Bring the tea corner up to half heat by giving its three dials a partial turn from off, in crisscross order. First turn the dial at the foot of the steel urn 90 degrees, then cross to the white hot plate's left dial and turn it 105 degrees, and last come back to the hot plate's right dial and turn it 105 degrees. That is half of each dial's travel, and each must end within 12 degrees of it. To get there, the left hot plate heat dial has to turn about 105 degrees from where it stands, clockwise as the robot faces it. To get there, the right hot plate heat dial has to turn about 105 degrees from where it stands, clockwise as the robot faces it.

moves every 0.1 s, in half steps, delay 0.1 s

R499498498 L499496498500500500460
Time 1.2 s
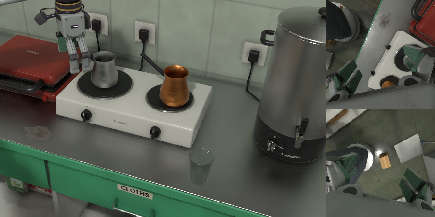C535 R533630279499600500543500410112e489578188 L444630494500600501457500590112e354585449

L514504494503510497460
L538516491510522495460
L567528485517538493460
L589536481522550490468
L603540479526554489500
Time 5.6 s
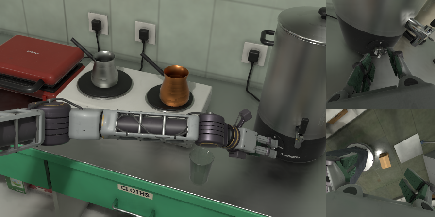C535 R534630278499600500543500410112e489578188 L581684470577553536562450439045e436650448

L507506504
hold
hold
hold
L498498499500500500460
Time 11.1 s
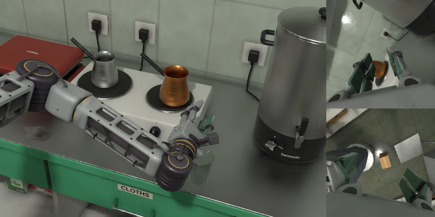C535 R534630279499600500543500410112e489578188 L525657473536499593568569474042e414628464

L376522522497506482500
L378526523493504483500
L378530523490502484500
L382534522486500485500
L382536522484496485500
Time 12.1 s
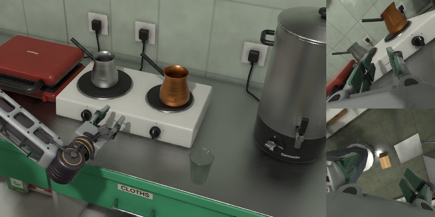C535 R533630279499600500543500410112e489578188 L465674486536510593585538463042e363614459

L395538535469484463500e431460460
L424530537475488465500e448476465
L457522539484492472500
L485516535490496484500
L500506527
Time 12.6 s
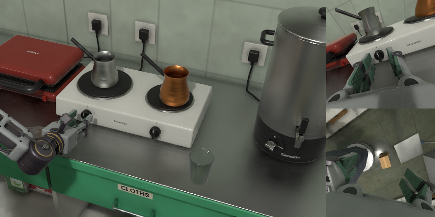C535 R533630279499600500543500410112e489577189 L443684496531522592595502468042e349605450

R499498498 L504500514
L501498504500500500500
hold
hold
hold
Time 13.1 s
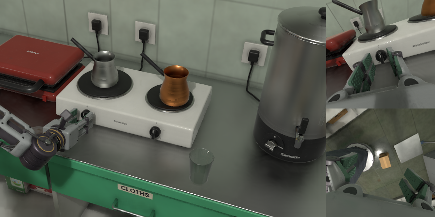C535 R533630279499600500543500410112e489578188 L443685500531523592595500468042e349606451

hold
hold
L501496496
hold
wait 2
L502496501501500498460
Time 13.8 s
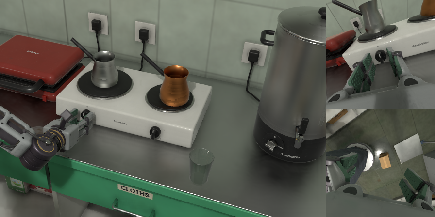C535 R533630279499600500543500410112e489578188 L444685499531523592595500468042e349606451

L502496501499500498460
L502496501498500499460
L500496500501500504500
L501496498511506526500
L501496498518514551500
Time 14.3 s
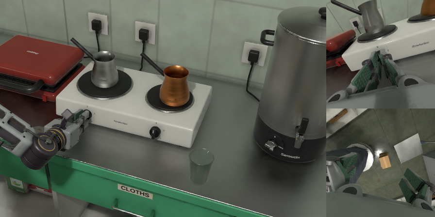C535 R533630279499600500543500410112e489578188 L444685500531523592594508467009e350606451

L501496498523518568500
L501496498525520575500
L501496498525522577500
L501496498525522577500
L501496498525522577500
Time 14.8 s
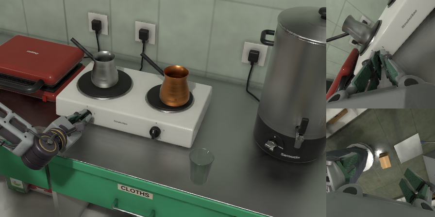C535 R533630279499600500543500410112e489578188 L444685500530524592560571463009e351604452

L501496498525522577500
L501496498525524577500e500496500
L501496498526524577500
L501496498525524577500
L501496498523524574500
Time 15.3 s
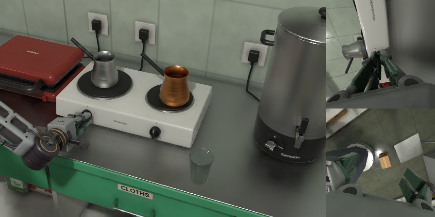C535 R533630279499600500543500410112e489577188 L444685500529523593491597479009e353603453

L501496498514518548500
hold
hold
hold
L501496498498502499523
hold
